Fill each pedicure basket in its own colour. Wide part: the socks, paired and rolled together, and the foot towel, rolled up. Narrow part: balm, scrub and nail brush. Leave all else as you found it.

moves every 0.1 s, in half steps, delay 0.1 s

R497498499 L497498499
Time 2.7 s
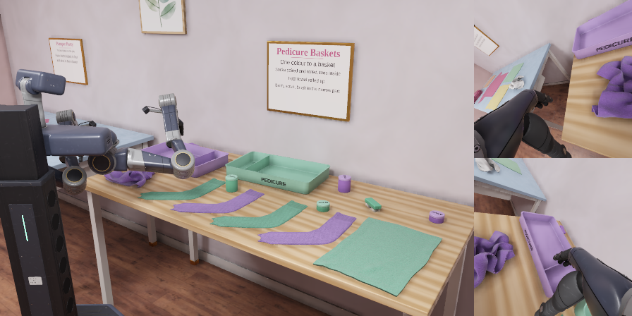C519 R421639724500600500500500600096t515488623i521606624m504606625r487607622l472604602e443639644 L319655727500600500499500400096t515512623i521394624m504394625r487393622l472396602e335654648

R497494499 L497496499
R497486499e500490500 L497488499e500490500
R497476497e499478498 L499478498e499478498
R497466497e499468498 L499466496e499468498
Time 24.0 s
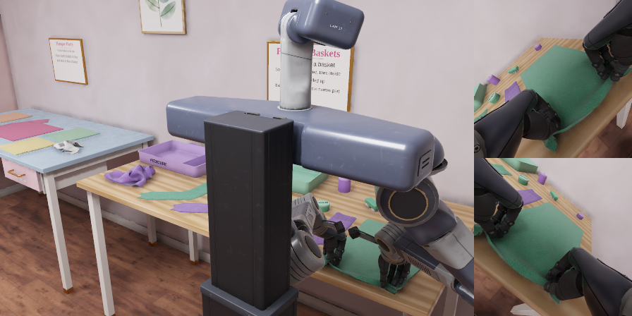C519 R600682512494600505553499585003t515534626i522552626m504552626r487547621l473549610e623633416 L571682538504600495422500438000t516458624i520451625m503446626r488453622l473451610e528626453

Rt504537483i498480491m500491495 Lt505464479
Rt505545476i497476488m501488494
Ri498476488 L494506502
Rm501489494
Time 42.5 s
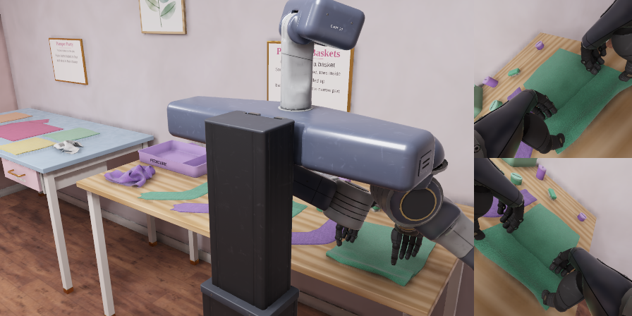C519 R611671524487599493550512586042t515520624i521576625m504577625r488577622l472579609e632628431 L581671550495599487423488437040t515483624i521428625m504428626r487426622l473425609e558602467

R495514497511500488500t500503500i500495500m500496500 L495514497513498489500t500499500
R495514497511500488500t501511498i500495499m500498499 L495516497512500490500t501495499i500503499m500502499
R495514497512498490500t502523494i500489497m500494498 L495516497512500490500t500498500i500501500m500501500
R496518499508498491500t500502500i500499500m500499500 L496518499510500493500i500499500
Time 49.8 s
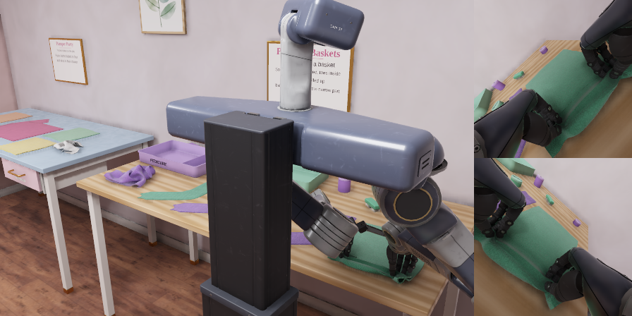C519 R610682524501600507550494586003t516536625i522554626m505553626r488547622l472549609e625634423 L581682549506600501423505436000t515468625i524455624m505453626r487453621l473451609e547614460

R496490495496500501500 L492490496
R494484495496500501500 L492486496498500501500t503474490
R494480495496500501500 L492482496497500503500
R494480495496500501500 L492480496
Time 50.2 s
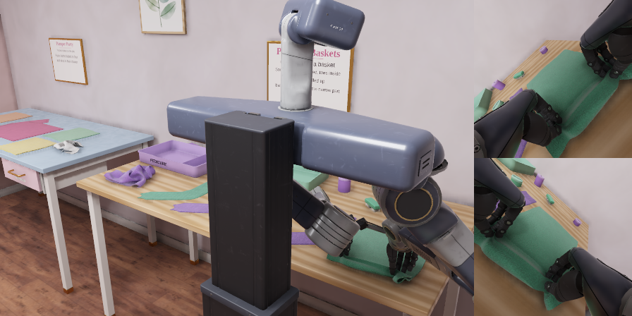C519 R610679523499600504550496586003t516536625i522554626m505554626r488547622l472549609e625634424 L580680548505600500423503436000t515467625i524454624m505453626r487453621l473451609e548613460

R494482495497500503500 L492480496499500503500
R494482495497500503500 L492480496499500503500
R496482495496500501500 L494482495496500501500
R497488497
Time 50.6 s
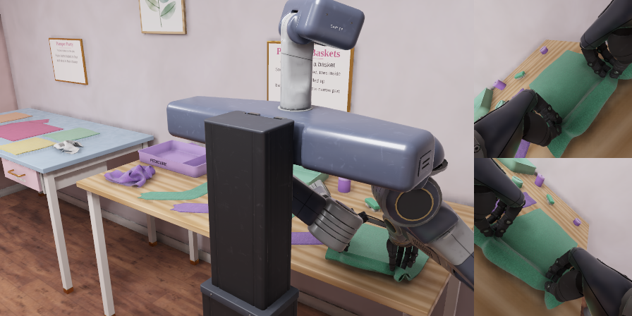C519 R609676522498600502550500586003t516536625i522554626m505554626r488547622l472549609e626633425 L579675547503600498423501436000t515467625i524454624m505453626r487453621l473451609e549610459

L496496501
hold
hold
R494502495 L494502495
R491504492 L493504492501500502500
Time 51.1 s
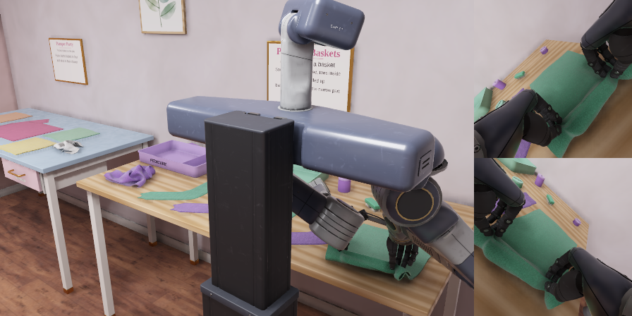C519 R609675522498600501550500586003t516536625i522554626m505553626r488547622l472549609e627632425 L579675547503600497423500436000t515467625i524454624m505453626r487453621l473451609e550609460

R490506488501500502500 L488508489
R487510485 L488510487
R487514485 L488514487
R486514490 L486516490
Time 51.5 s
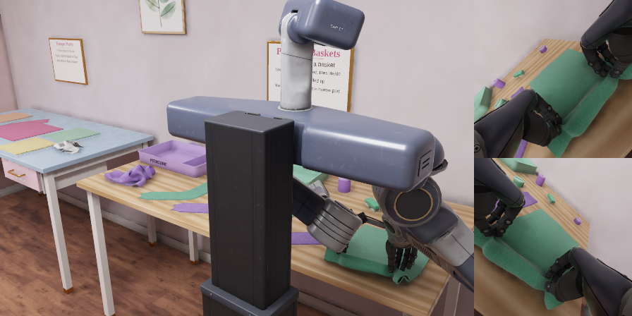C519 R607676519497600502550500586003t516536625i522554626m505553626r488547622l472549609e626633423 L577676545502600497423500436000t515467625i524454624m505453626r487453621l473451609e548609458

R489514491 L489516491
R491514492 L491514492e494502495
R494510495 L494510495e499500498
R497510497 L495508497
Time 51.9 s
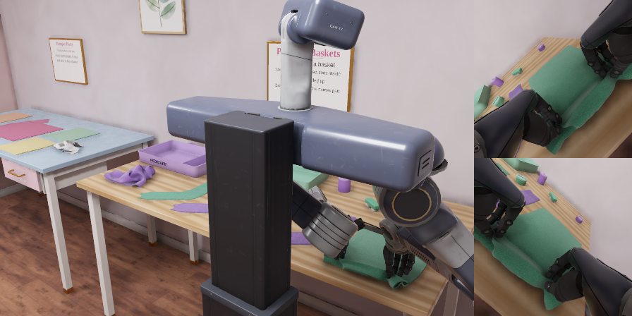C519 R605679517497600502550500586003t516536625i522554626m505554626r488547622l472549609e624634421 L575680543502600497423500436000t515467625i524454624m505453626r487453621l473451609e545611456

hold
hold
hold
R498500501
hold
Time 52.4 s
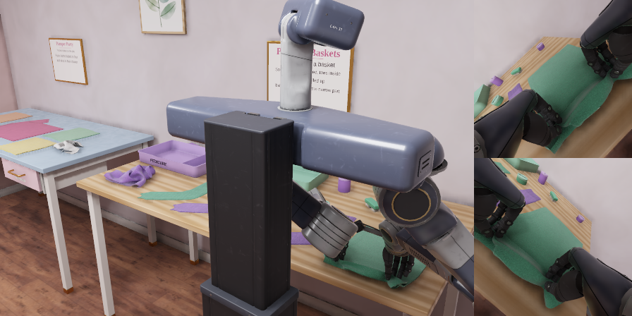C519 R605680517497600502550500586003t516536625i522554625m505554626r488547622l472549609e624635420 L575681543502600497423500436000t515467625i524455624m505453626r487453621l473451609e545611456

L497500499
hold
Rt502523491i498488495m500492496r500501500l500501500 Lt503476491i495509496m499506496l499499501
R499504498t501512495i498496498m499499498r499508501l499506500 Lt502485495i496500499m499497498r500493501l498493501
Rt500498499i499508500m499509499r500513501l499514501 L498498501t501499499i498486502m499488501r499486501l499484501
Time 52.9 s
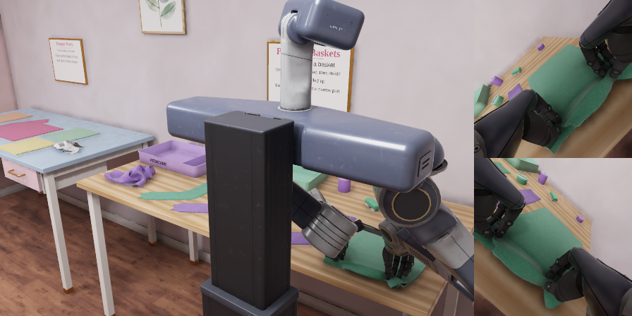C519 R605680517497600502550500586003t516536625i522554626m505554626r488547622l472549609e624635421 L575681542502600497423500436000t514467625i522453624m504453625r487453621l472450609e545611456

Rt499491500i499513500m499512499r500516500l500519500 Lt502506500i500480501m500485500r500485500l500483500
Rt500489500i500513500m500513499r501511499l501514500 Lt502509500i500480499m500486499r501490500l501489500
Rt500489501i500511500m500508500r500509499 Lm500489500r501491500l501493499
Rt500493500i500503500m500503500l501503499 Lt500503500i500496500m500494500
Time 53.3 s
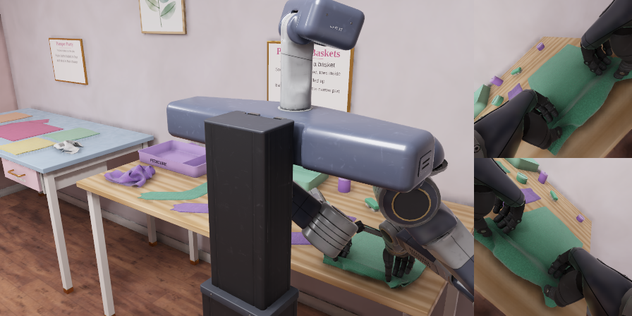C519 R605681517497600501550500586024t515528624i521567625m504567625r488563621l472568610e624635420 L575680543502600497423500436022t515472624i521434625m504437624r487437622l472434610e545611456

Rt500499500
Rt500502500i500498500m500499500
Rl500501500 Ll500499500
Ri500499500
hold
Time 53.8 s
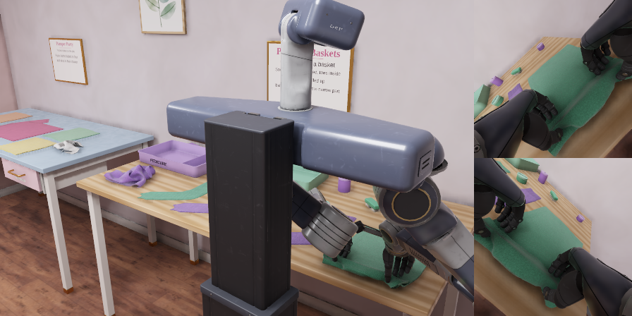C519 R605681517497600502550500586027t515526625i521568625m504567625r487567621l473570609e624635420 L575680543502600497423500436026t515473624i521432625m504433625r487432622l472430609e545611456

hold
R497496499 L498498501
R497494499498502501500 L498494501498502501500
R497490499497502503500 L497490499496502501500
R496486499495502504500 L497486499497502503500
R495484497495502504500 L497486499495502504500
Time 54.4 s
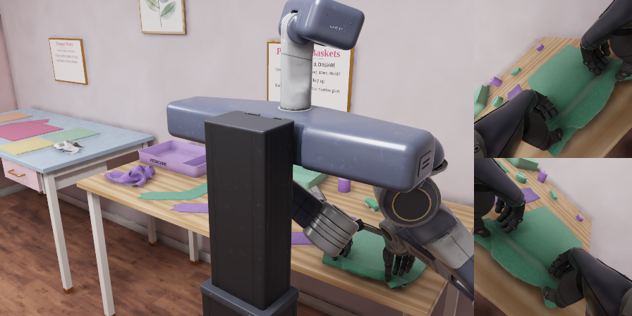C519 R605680517496600501551501586026t515526625i521567625m504567625r487567621l473570609e624635421 L575680543501600496423499437026t515473624i521432625m504433625r487432622l472430609e546610456

R496486495495502504500 L496488499495500504500
R493490492495500504500 L492492494495500504500
R488494489497500503500 L491496490497500503500
R488502489 L490504488
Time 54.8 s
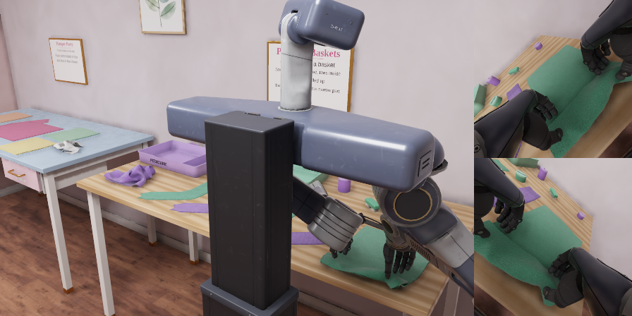C519 R604677516493600497552506585026t515526625i521567625m504567625r487567621l473570609e625634422 L575677542499600493422494437026t515474624i521432625m504433625r487432622l472430609e548608457

R491510492498500501500 L491510490498502501500
R494514495 L492514496
R495514497 L496514499
R497510499 L497510499
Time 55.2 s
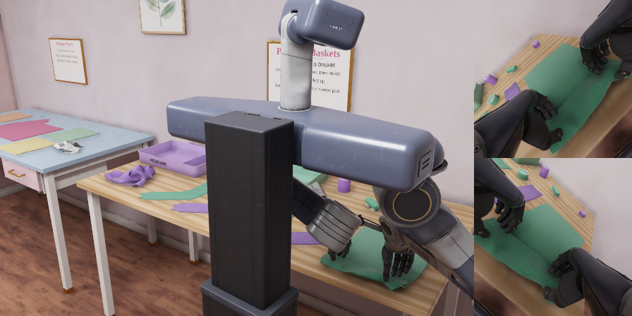C519 R603679514492600495552508585026t515526625i521567625m504567625r487567621l473570609e624635421 L573679540497600491422492438026t515474624i521432625m504433625r487432622l472430609e547608457

R497506499 L497506499
hold
hold
hold
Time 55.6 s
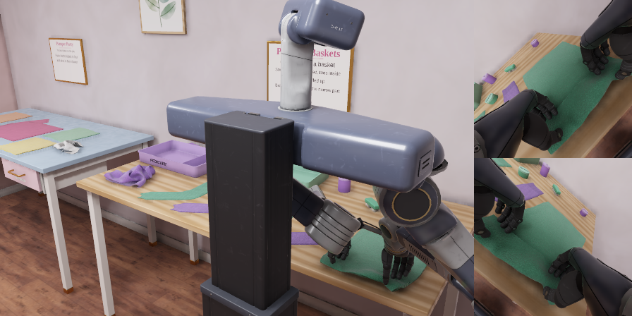C519 R603680514492600495552508585026t515526625i521567625m504567625r487567621l473570609e623635421 L573680540497600491422492438026t515474624i521432625m504433625r487432622l472430609e547609457

L497500499
R496502501 L497502499
hold
L497502499
R497500499 L498502501
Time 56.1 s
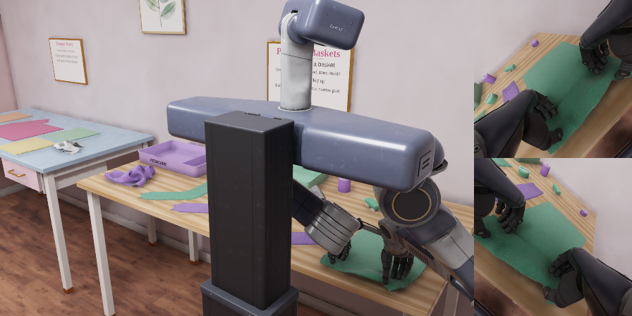C519 R602681514492600495552508585026t515526625i521567625m504567625r487567621l473570609e623635421 L573681540497600491422492438026t515474624i521432625m504433625r487432622l472430609e547610457

R497502499 L498502501
hold
hold
hold
R497500499 L495502497m500499501
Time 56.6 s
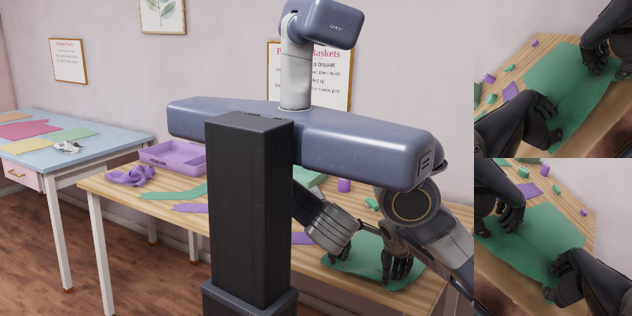C519 R602681514492600495552508585026t515526625i521567625m504567625r487567621l473570609e623635421 L573681540497600491422492438026t515474624i521433625m504433625r487432622l472430609e547610457

R494502495 L492502496
R491500492 L491502492
R489500491 L488502489
R488502489m500500501 L488502487i499501500
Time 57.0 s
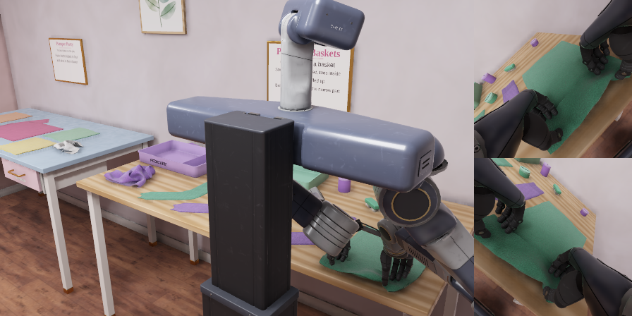C519 R602681513492600495552508585026t515526625i521567625m504567625r487568621l473570609e623635420 L572681539497600491422492438026t515474624i521432625m504432626r487432622l472430609e546610456

R488500487 L488502487m501500500
R488500487 L486502488499498503500
R488500487 L486502488
R486500490m501500500 L487502485
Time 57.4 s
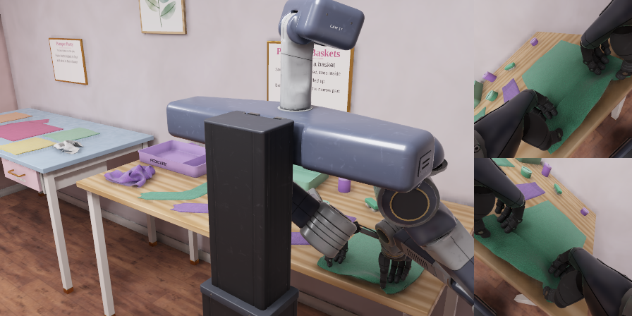C519 R599681510492600496552508585026t515526625i521568625m504567626r487568621l473570609e622635418 L570681536497600491422492437026t515474624i520433626m505432625r487432622l472430609e544609453

R486500490 L487502485
R488500489 L486502488
R490500488 L488502489m499500500r500500499
R491500492 L491502490i501500499
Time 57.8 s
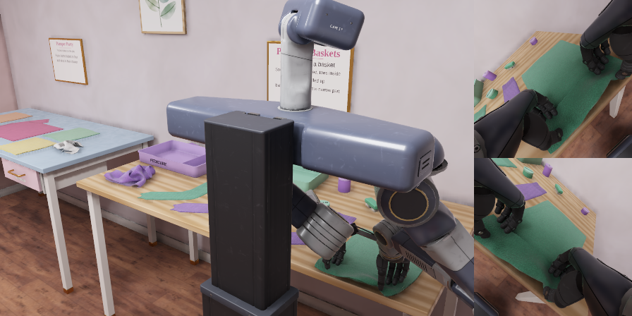C519 R597681508492600495552508585026t515526625i521568625m505567626r487568621l473570609e622635417 L568681534496600491423492437026t515474624i520433626m505432625r487432622l472430609e542609451

R492500494m499500500 L491502492
Ri501499500m499500499
Lr500500501
Lt500497499m500501500r500505501l500505500
Lt500493499i500502500m500502500
